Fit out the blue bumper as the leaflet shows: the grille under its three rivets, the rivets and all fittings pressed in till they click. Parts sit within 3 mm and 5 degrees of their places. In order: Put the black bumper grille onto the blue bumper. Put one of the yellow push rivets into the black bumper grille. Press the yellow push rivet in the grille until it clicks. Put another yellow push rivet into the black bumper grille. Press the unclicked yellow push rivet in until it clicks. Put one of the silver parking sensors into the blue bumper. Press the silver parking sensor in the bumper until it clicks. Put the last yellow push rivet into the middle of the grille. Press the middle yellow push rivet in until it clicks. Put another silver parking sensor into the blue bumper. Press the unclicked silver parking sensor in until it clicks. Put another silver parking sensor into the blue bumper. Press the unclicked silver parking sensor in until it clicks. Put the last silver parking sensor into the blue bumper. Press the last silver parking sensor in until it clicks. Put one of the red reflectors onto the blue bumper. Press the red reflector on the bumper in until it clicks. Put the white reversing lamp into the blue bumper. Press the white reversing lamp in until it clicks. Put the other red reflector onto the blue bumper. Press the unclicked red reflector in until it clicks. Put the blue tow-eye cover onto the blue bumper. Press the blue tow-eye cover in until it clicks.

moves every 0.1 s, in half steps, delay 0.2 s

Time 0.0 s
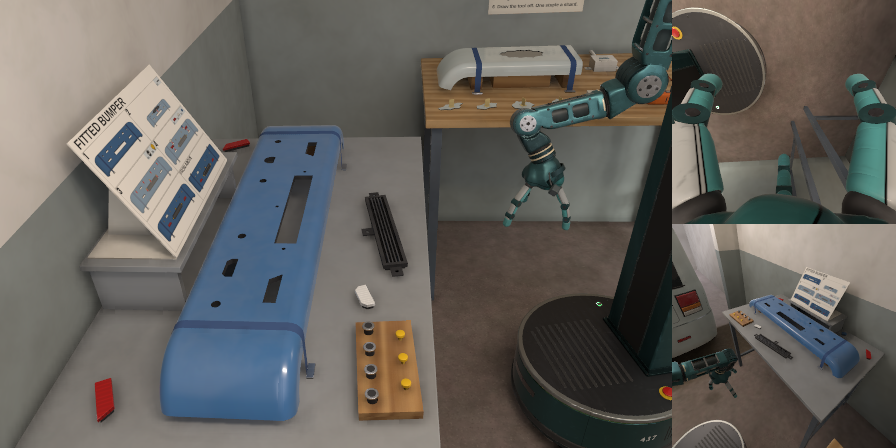C534 R614710564489599497415492552148t500416653i573542653m427542653e667627573

hold
R499496502499500502500t500506500i495497500m505497500
R496488505499502506500t500512500i490494500m510494500
R488478512499506517500t500511500i490494500m510494500
R477468523497512531500t500509500i491495500m509495500
R464456537496518544500t500506500i491495500m509495500
R453446547498524554500t500505500i491495500m509495500
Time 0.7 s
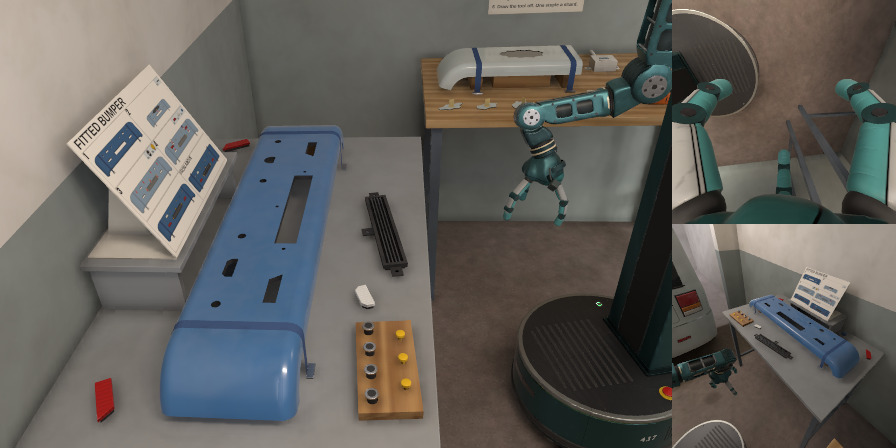C534 R612707566480598497418485555127t500428653i562536653m438536653e670627573

R448438554499530556500t500505500i497498500m503498500
R450434555499532556500t500507500i497498500m503498500
R456426555496534553500t500501500i493496500m507496500
R463416554491538546500t500514500i476486497m524486497
R477402549484540532500t500501500i500500499m500500499
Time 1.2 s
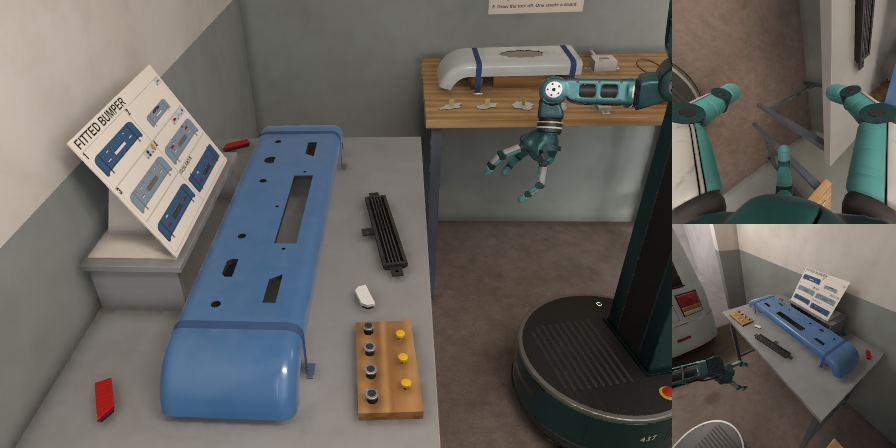C534 R598690580436577505450454573107t500438653i553531653m447531653e686626568

R492388542477542518500t500500499i507504500m493504500
R502388536476536511500
R506398527478530510500
R507414518484524511500
R504434515490518509500
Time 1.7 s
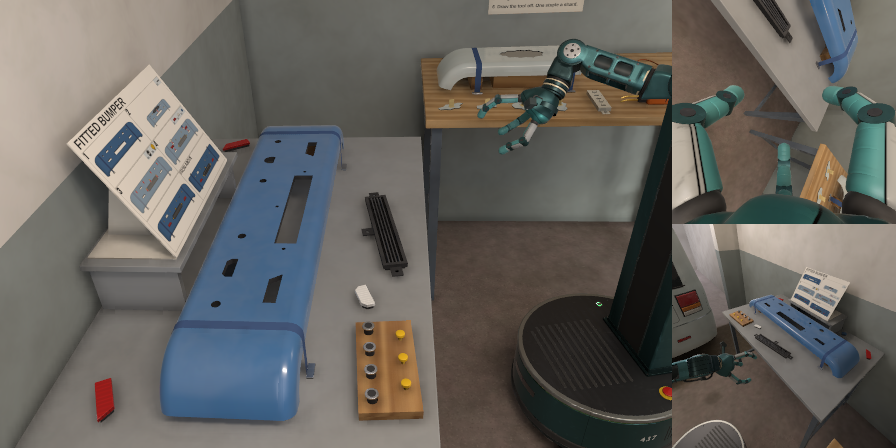C534 R594661592425563518490462592102t500440652i551529653m449529653e690625561

R500458511492510508500
R498484505495506507500
R498498504
R499502502499500502500
hold
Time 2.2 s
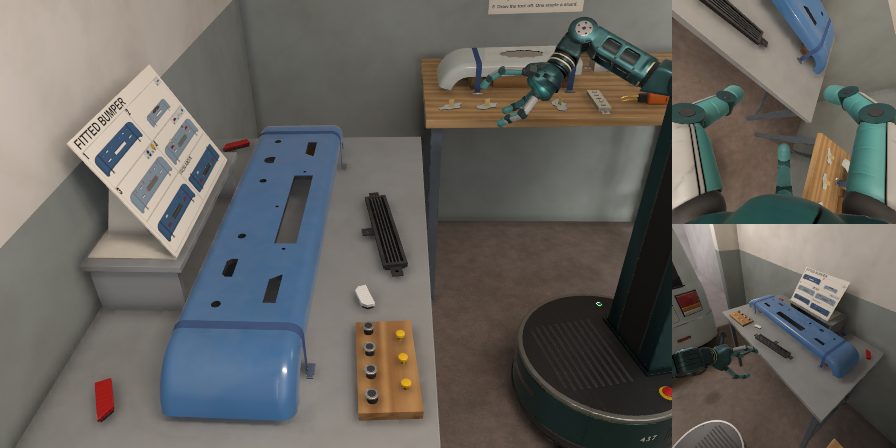C534 R594648595423560522505470595103t500440652i552530653m448530653e689625559

hold
hold
B502500503
B508500511
B515500522
R495502498 B522501532
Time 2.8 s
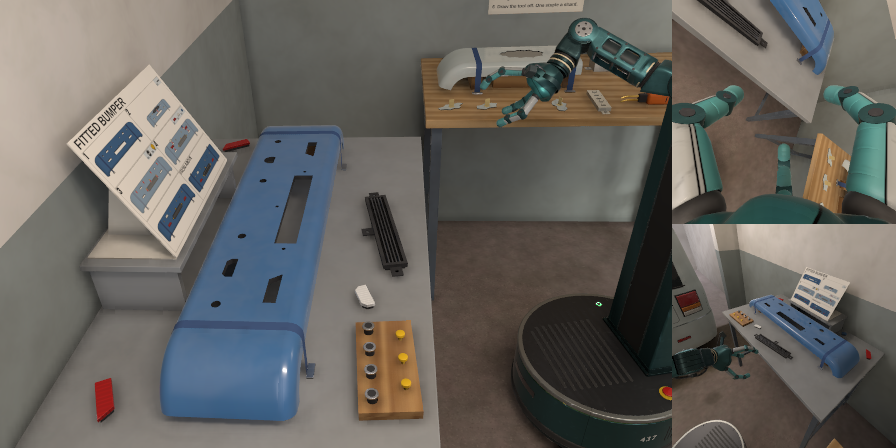C534 R594648595422559522504470595103t500440652i552530653m448530653e689625559

B529501542
R495502496 B536502550
B542502559
B547503565
B550503570
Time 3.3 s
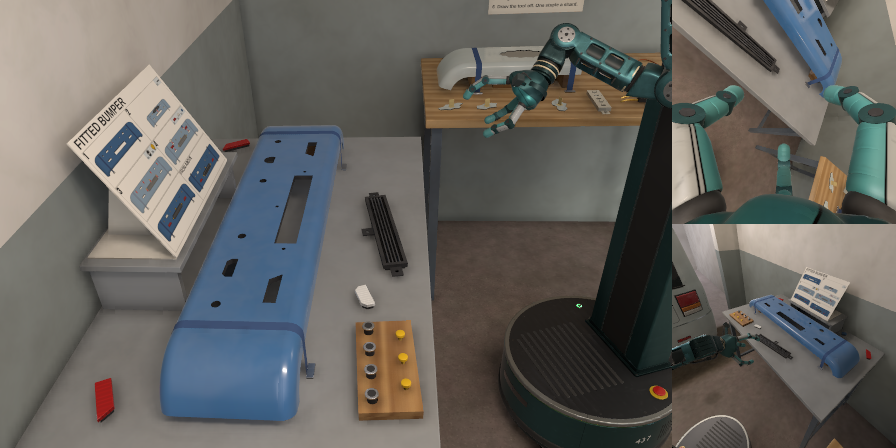C534 R581648582420559513494470595103t500440652i552530653m448530653e678625556

B553504574
B555504577
B556504578
B555504577
B554504576
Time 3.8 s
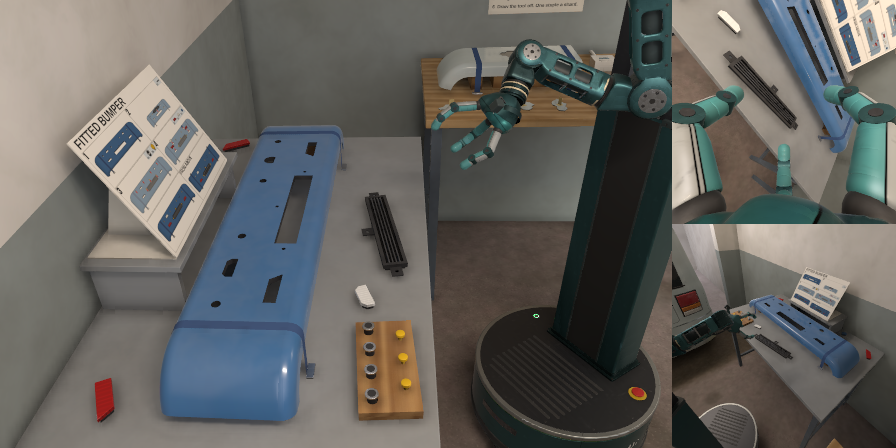C534 R556648540420559489466470589103t500440652i552530653m448530653e658625545

B552504573
B549503568
B544503561
B539503555
B533502546
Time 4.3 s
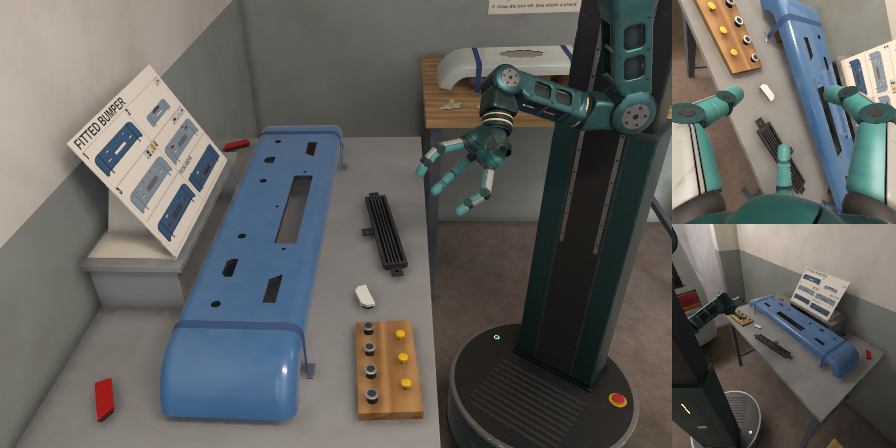C534 R543649494426559467442470576103t500440652i552530653m448530653e640625528

B527501534
B520501526
B512501518
R500498504
B503501497
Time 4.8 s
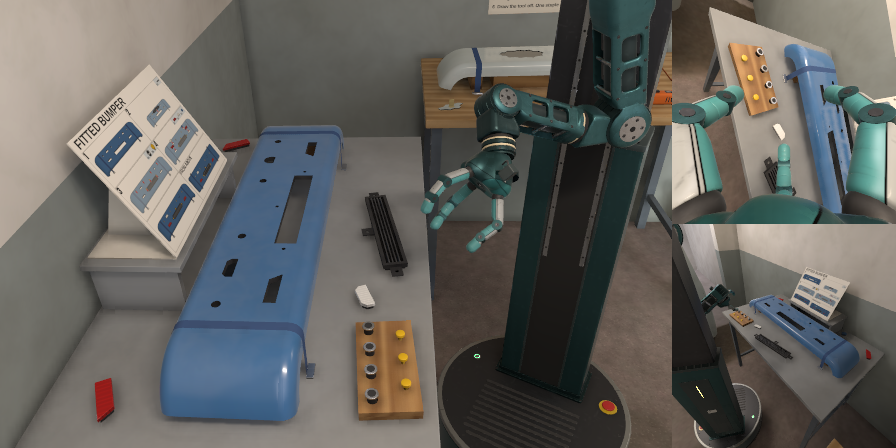C534 R542649467433559456431470565103t500440652i552530653m448530653e632625516

B506501488
B510501479
B514500468
R495502496 B519500458
B523500450
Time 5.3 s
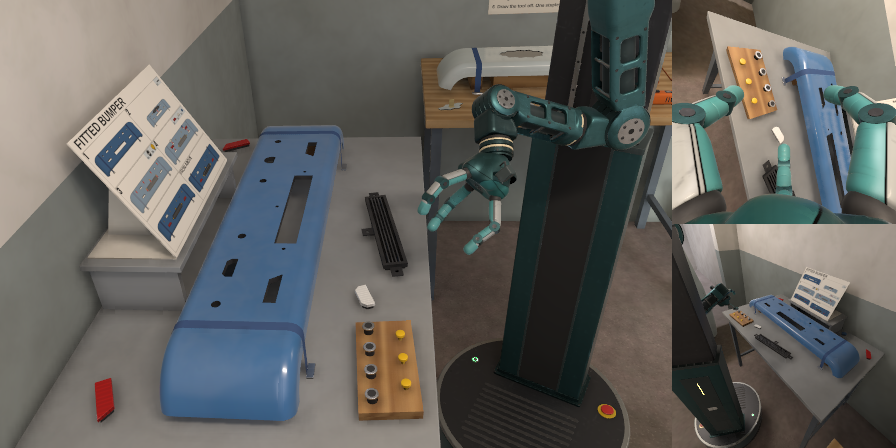C534 R540648466432559457432470567103t500440652i552530653m448530653e629625513

R497500501 B526499442
R499500502500502500500 B529499433
B531498428
B534498423
R497502501 B536497419
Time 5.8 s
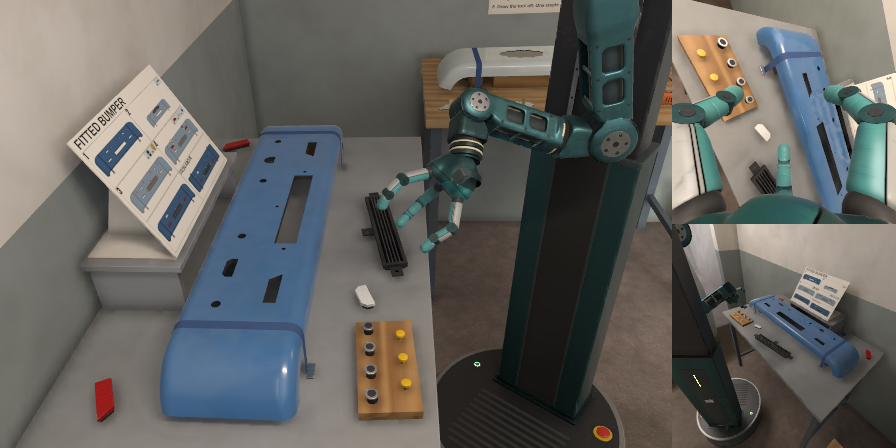C534 R522648471425559470445470578103t500440652i552530653m448530653e619625501

B538497416
R497500501 B538496414
B539496414
B539496417
B538496419
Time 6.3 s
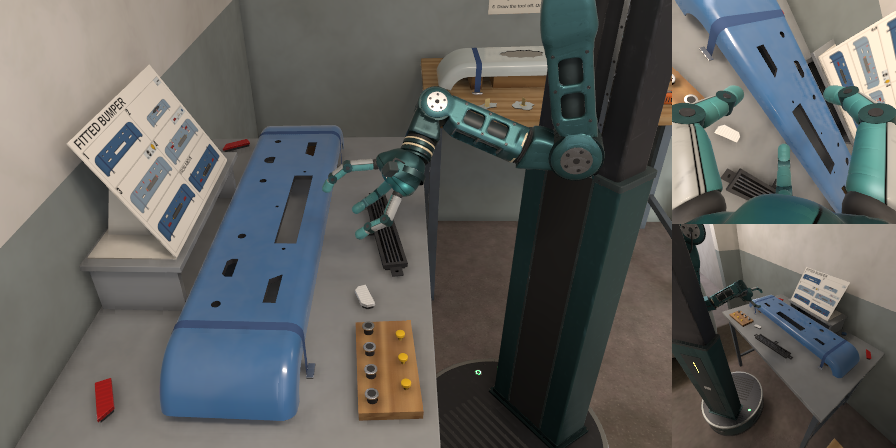C534 R497648487420559494471470591103t500440652i552530653m448530653e599625487

B537496421
B535497426
B533497432
B531497437
B528497443
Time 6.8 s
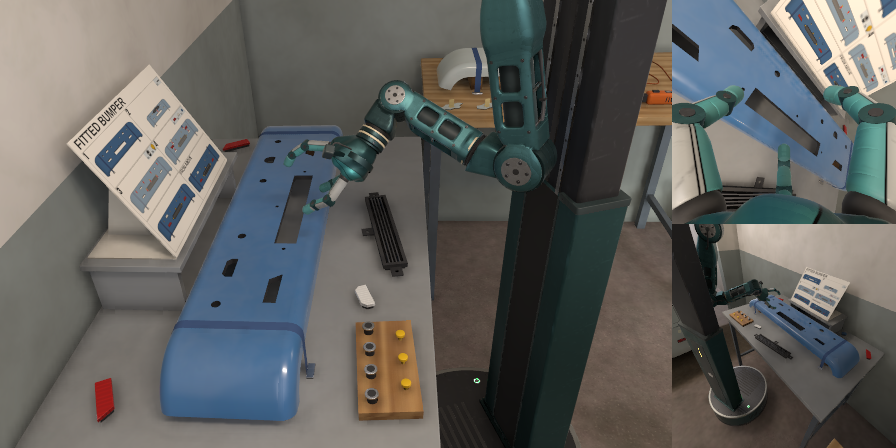C534 R477648510421559518499470595103t500440652i552530653m448530653e575625480

B525498451
B521498460
B517498466
B512498473
R503498499 B508499483
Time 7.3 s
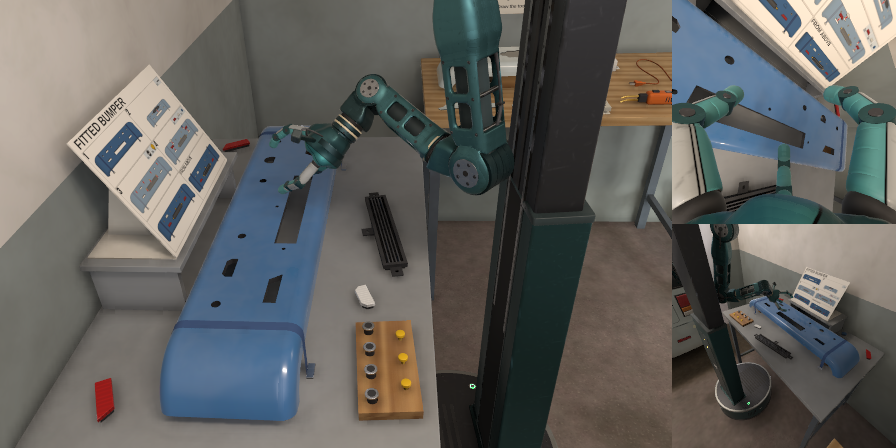C534 R468648530427559534520470593103t500440652i552530653m448530653e557625479

R502498496 B504499492
hold
R501500498500498500500
hold
hold
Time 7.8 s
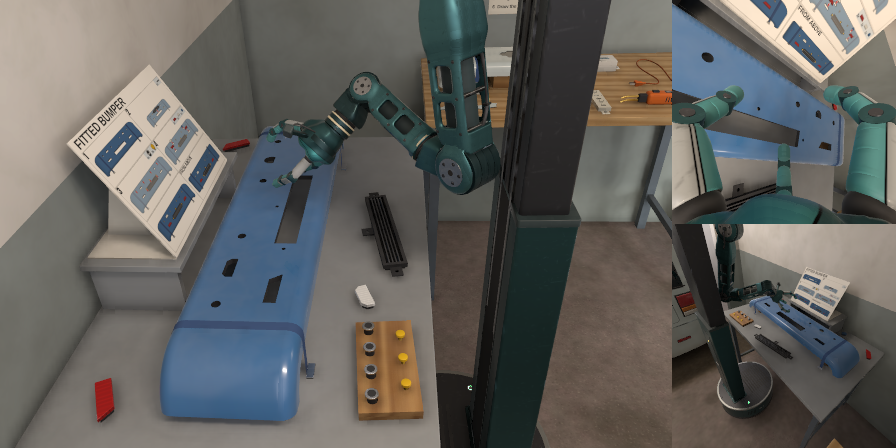C534 R466648535429559538525470592103t500440652i552530653m448530653e552625479

hold
R505498504497504501500 B500500500
R515500511492508503500
R534520522485518504500
R553542530481530505500
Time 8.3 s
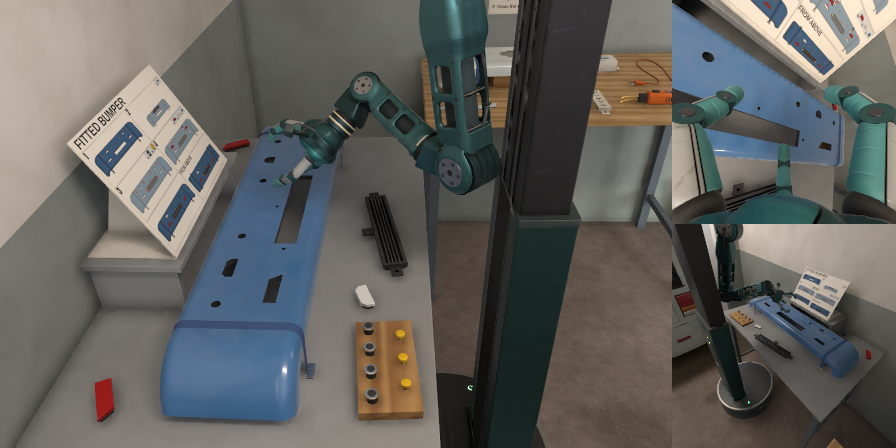C534 R466648535429559538525471592103t500440652i552530653m448530653e552625479

R571558533478544506500
R584564532480554506500
R590560528483556508500
R590554524484554511500
R584550523481552505500
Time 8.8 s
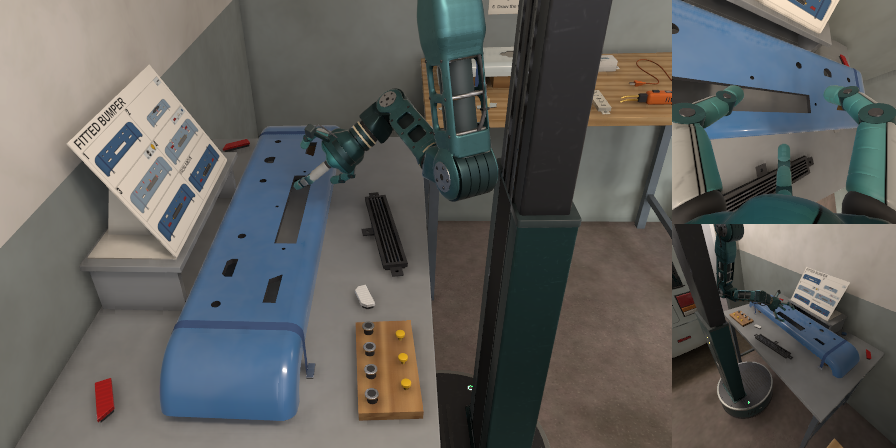C534 R482660543440564548555489583103t500440652i552530653m448530653e548622468

R577548525474548495500
R563540525466540487500
R551536522462534483500
R547536523460530482500
R544540524457530483500
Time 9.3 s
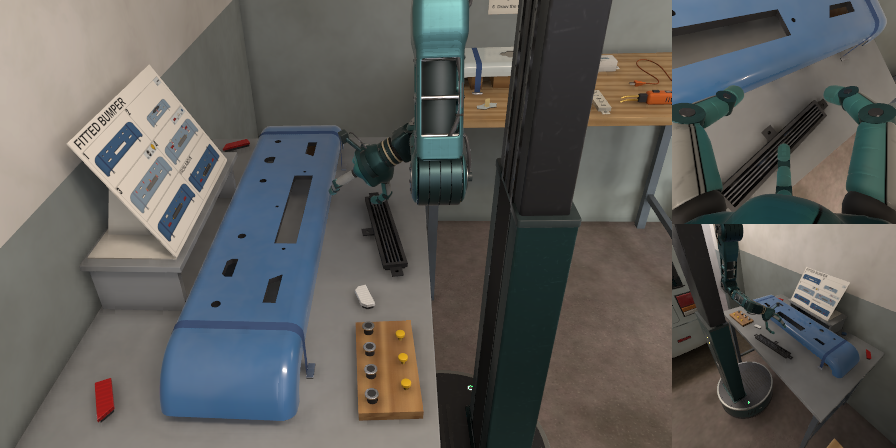C534 R503673550462573557585503553103t500440652i552530653m448530653e536621463

R543544526453530484500
R542550525451530483500
R533550523453526484500
R525546518457518488500
R517542512468512493500
